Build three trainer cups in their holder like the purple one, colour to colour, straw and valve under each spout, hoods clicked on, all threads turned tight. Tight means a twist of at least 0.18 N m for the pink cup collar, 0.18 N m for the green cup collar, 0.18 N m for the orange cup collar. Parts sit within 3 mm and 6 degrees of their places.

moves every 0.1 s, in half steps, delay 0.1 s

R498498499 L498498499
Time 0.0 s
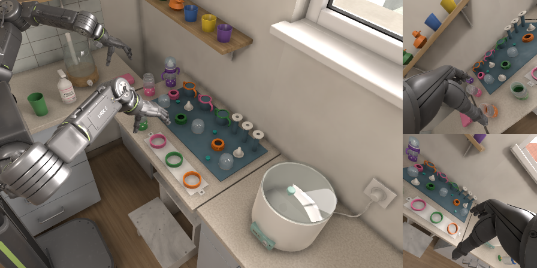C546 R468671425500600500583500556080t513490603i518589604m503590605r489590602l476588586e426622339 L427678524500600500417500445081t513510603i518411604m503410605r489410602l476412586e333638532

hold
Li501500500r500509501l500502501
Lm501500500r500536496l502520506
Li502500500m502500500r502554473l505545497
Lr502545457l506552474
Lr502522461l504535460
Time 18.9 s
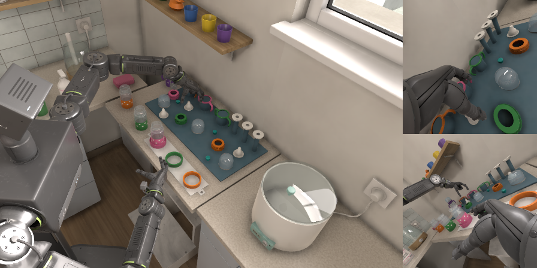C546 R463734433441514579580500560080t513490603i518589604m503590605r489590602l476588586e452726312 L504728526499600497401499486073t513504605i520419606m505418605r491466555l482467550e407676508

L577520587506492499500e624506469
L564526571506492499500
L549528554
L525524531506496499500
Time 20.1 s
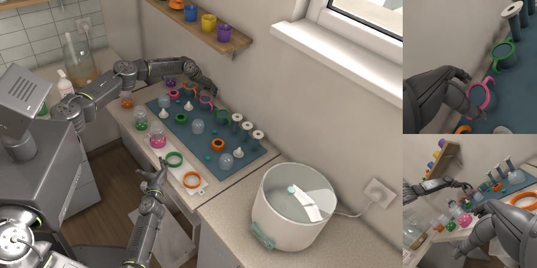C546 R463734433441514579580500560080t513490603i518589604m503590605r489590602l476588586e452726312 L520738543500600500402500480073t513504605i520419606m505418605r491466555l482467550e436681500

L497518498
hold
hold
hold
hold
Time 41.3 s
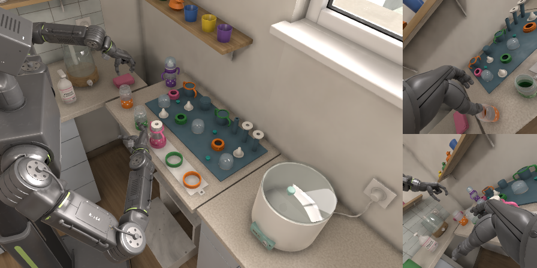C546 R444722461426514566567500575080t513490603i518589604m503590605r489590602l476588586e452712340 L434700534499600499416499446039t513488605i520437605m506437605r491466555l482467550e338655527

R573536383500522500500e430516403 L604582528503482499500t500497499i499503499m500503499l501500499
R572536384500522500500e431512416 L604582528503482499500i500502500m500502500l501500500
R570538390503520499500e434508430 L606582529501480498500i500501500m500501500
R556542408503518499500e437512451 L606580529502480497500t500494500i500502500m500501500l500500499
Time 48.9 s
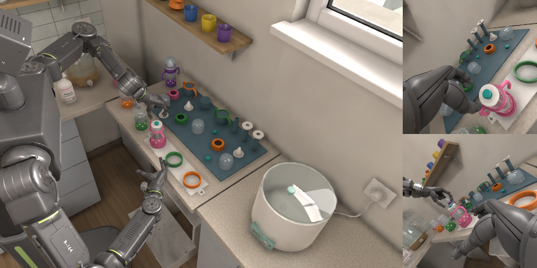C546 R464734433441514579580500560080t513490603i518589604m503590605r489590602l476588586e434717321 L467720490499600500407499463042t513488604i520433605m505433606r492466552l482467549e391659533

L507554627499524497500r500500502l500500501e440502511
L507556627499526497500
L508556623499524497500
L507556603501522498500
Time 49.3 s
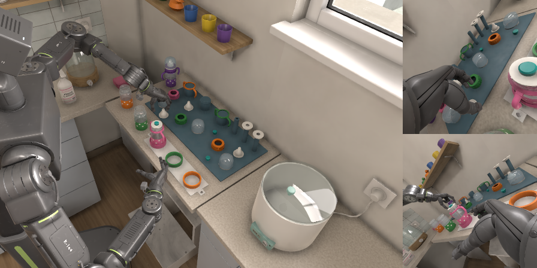C546 R463734433441514579580500560080t513490603i518589604m503590605r489590602l476588586e434717321 L468729511499600499403499477043t513489604i520433605m505433606r492466555l482467550e380659535

L506554578501518498500
L504538545
L501520520
hold
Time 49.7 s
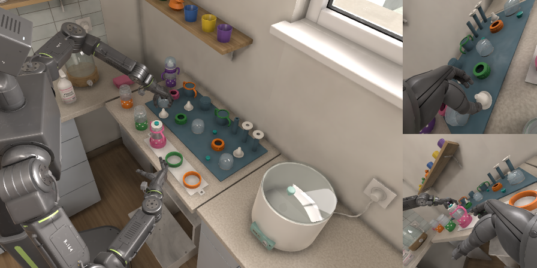C546 R464734433441514579580500560080t513490603i518589604m503590605r489590602l476588586e434717321 L469739526500600499401499488043t513489604i520433605m505433606r492466555l482467550e380661535

hold
hold
L498522496
L498546496
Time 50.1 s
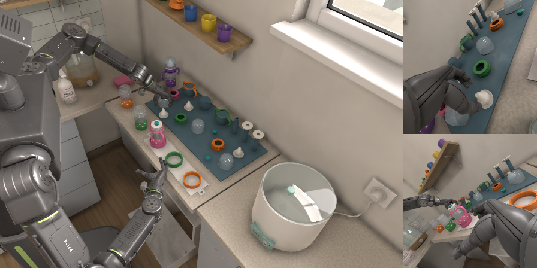C546 R463734433441514579580500560080t513490603i518589604m503590605r489590602l476588586e434717321 L469740527500600500401500488043t513489604i520433605m505433606r492466555l482467550e380661535

L498560496
L498556499
L498536499
L498516499
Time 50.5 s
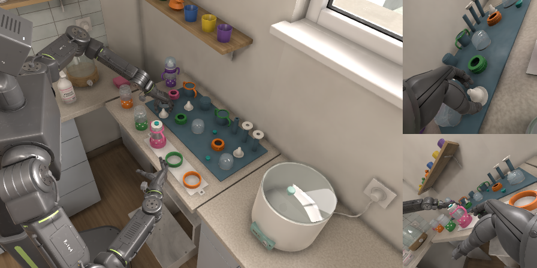C546 R464734433441514579580500560080t513490603i518589604m503590605r489590602l476588586e434717321 L469749526500600499401500488043t513489604i520433605m505433606r492466555l482467550e384665534

hold
hold
hold
Lt500497500i500503500m500503500
Lt500491500i500509500m500509500
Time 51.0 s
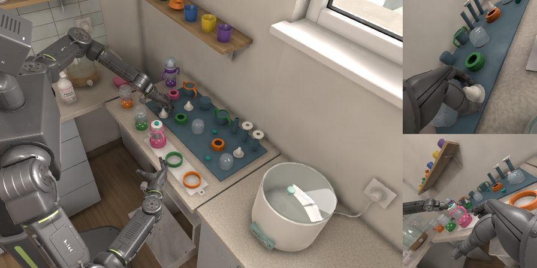C546 R463734433441514579580500560080t513490603i518589604m503590605r489590602l476588586e434717321 L469750526500600500401500488043t513489604i520433605m505433606r492466555l482467550e384666534

L498498499502498501500t500488500i500512500m500513500
Lt500488500i500513500m500513500
Li500506500m500506500
L498496496t500496499i499501499m500501498
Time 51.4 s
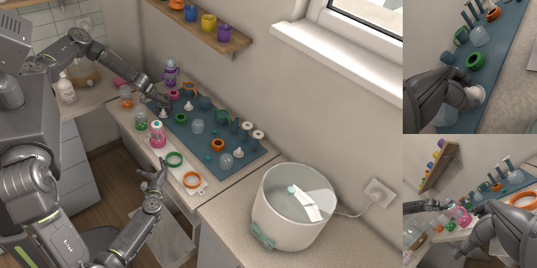C546 R463734433441514579580500560080t513490603i518589604m503590605r489590602l476588586e434717321 L469750527499600500401499487026t513482605i521443606m505443607r492466555l482467550e384666534

L497478493t501491497i499502498m500503497r500500499l500500498
L498454489t501487496i499505498m500505497r500500497
L497434472
L495426449t501487497i499507498m500507498l501500498
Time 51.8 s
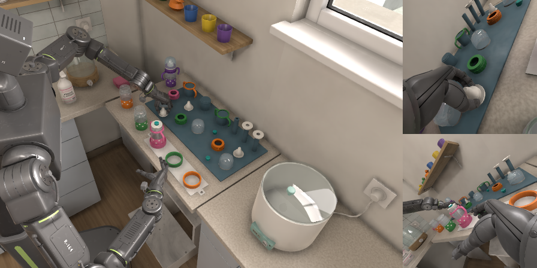C546 R464734433441514579580500560080t513490603i518589604m503590605r489590602l476588586e434717321 L469746526500600500401500487026t513481604i520442605m505442605r492466553l482467548e383665534

L493424423r500500498e488476504
L491424408500502500500r500500498l501500498
L491422401
L491424398t501488497i499506499r500500498l500500498
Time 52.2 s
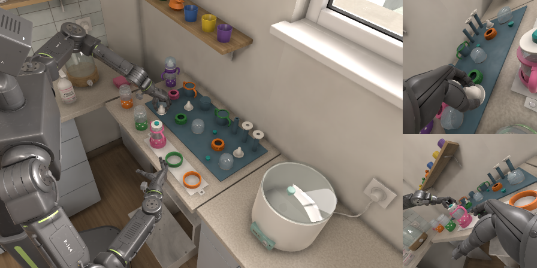C546 R463734433441514579580500560080t513490603i518589604m503590605r489590602l476588586e434717321 L468733513500600501401500488026t513481604i520443605m506442605r492466551l483467546e380661535

L490424395
L490426395r500500498l500500498
L491438398
L491454405e549486491
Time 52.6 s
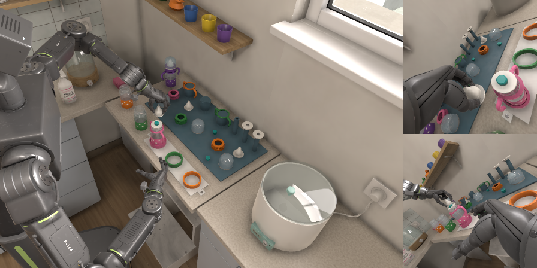C546 R463734433441514579580500560080t513490603i518589604m503590605r489590602l476588586e434717321 L467721496500600501401500488026t513481604i520443605m506442605r492467549l482467545e382658534

L494480419r499499499l500499499e550490490
L494500436
L495508461
L496506481
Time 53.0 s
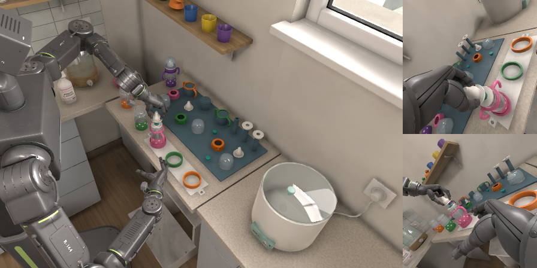C546 R464734433441514579580500560080t513490603i518589604m503590605r489590602l476588586e434716321 L466717483500600501401500488026t513481604i520443605m506442605r492466548l482466543e390657533

hold
Lr500499499l500499499
hold
L498500499
L498506499
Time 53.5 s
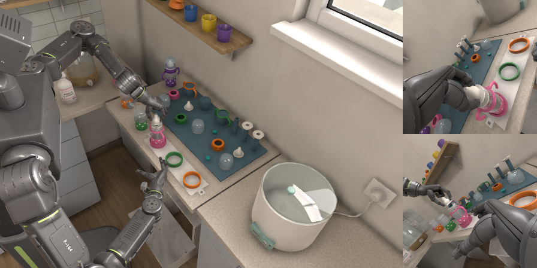C546 R463734433441514579580500560080t513490603i518589604m503590605r489590602l476588586e434716321 L466718482500600500401500488026t513481604i520443605m506442605r492465547l482465543e392657533

L497512501
L497522501
L497526501
L498520499
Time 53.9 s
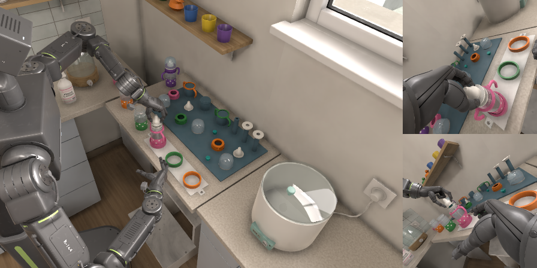C546 R464734433441514579580500560080t513490603i518589604m503590605r489590602l476588586e434716321 L466721482500600500401500488026t513481604i520443605m506442605r492465547l482465543e392658533

L498510499
hold
hold
R514502514t500502501i500498501m500498500r500498500l500499501 L498500499500502500500t501491498i499505499m500505499r500499500
R534506532t500507502i500497501 Lt500497500i500502500m500502500
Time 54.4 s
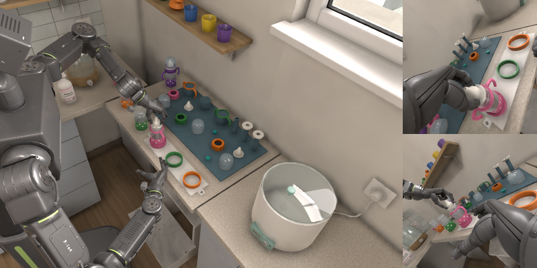C546 R464734433441514579580500560080t513490603i518589604m503590605r489590602l476588586e434717322 L466722482500600500401500488026t513481604i520443605m506442605r492465547l482465543e392659532

R557510552501502498500t500501500i500499500 Lt500501500i500499500m500499500r500501500
R571512563 Lt500501500i500499500m500499500r500501500
R576514570i500501500 Lt500502500i500498500m500498500
R574514573t500499500 L499500502t500502500i500497500m500497500
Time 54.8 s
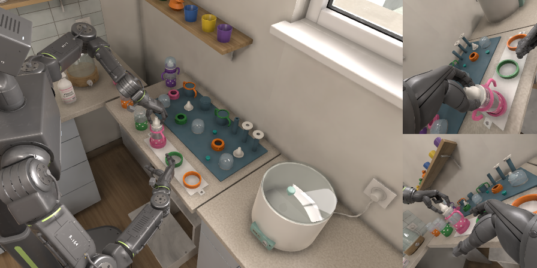C546 R472736440441513580580500560080t513493604i518587605m503588605r490588602l476587586e438719330 L466723482500600500401500489029t513483604i520442606m506441606r492465547l482465543e392659532

R557512574498504499500 L502496523500488500500t500505500i500492500m500492500r500500501l500500501
R535508574e532498579 L506494549500474500500t500510500i500486499m500486499r500501503l501502502
R506506571e521498562 L509498573500460500500t500515500i499479499m500482499r500499505l500501503
R487502563 L511504584501454498500t500515500m500485500r500501505l500501505
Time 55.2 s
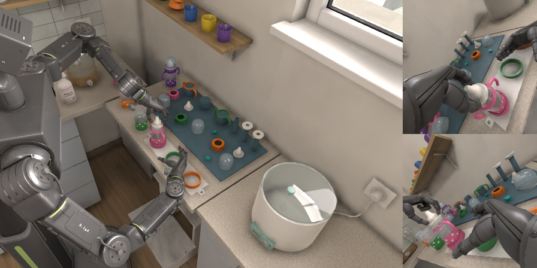C546 R482738453442513580581500559080t513491604i518588605m503588605r490588602l476587586e444720346 L467722485499600500401499483041t513487605i520434605m506434605r492466548l482465543e391659533

R482500541 L515512586501450498500t500510500i500492500l500501504
L514518588501450498500m500497500r500500502e501504498
L514520588500450500500t500501500r500500502l501501502e507502497
R499500497 L515520586503450499500
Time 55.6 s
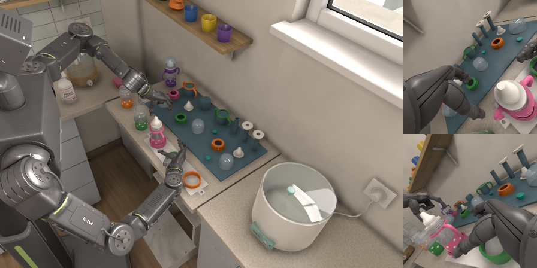C546 R480739462442514580581500558080t513492604i518588605m503588605r490588602l476587586e445720352 L469724500500600500410500457070t513502605i520419605m506420605r492466553l482467548e388660533

L515520586503450499500r500500502
L514522588503450499500l500500501
L515520589501450498500
L514520588501450498500
